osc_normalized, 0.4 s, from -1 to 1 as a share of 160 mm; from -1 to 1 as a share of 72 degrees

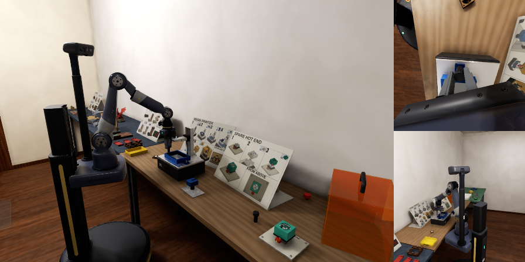R 451 -25 144, -1 1 -100, 75 67 0, 24. Base. Camera 216 -1460 649, 28 92 -27, 96 -29 -1

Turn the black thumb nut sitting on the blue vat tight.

[0.001, 0.001, 0.004, 0.001, -0.001, -0.662, 0.99, 0.000, 0.000, 0.000]
